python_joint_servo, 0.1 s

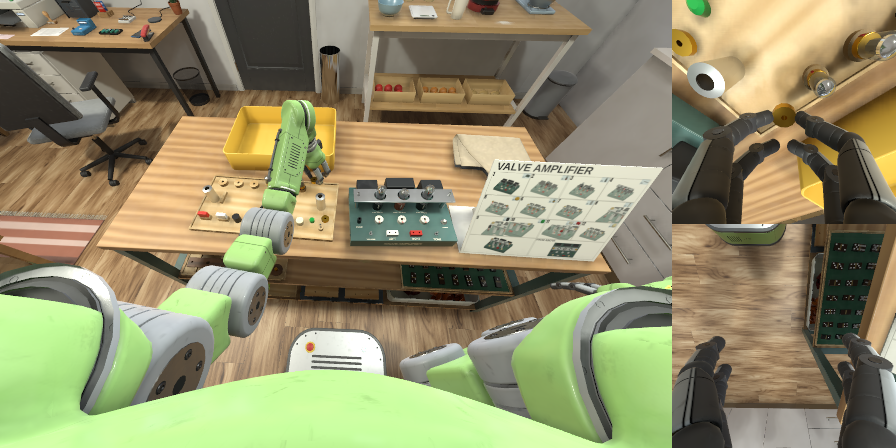R joints 71 -14 81 49 114 155 41, 218 -594 868, 0 0 -100, 100 3 0, 126, tips 18 -74 147, 18 74 147, -18 74 147, -18 -74 147. L joints -8 35 25 52 139 130 11, 667 93 858, 13 -12 -98, 67 74 0, 22, tips 18 19 147, 18 -19 147, -18 -12 145, -18 12 145. Torso joints 631. Base. Camera 102 1 1462, 51 2 -86, 4 -100 0
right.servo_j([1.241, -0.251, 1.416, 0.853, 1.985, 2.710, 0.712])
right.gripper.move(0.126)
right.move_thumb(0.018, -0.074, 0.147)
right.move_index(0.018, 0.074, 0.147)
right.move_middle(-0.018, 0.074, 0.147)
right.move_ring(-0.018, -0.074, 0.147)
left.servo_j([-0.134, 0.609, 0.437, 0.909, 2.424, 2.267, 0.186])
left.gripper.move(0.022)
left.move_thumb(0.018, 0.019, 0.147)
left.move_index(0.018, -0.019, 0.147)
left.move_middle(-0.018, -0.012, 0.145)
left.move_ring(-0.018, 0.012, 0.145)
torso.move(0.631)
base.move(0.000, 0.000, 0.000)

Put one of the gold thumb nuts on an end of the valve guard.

left.servo_j([-0.158, 0.611, 0.520, 0.904, 2.303, 2.413, 0.213])
left.gripper.move(0.008)
left.move_thumb(0.018, 0.013, 0.145)
left.move_index(0.018, -0.012, 0.145)
left.move_middle(-0.018, -0.013, 0.145)
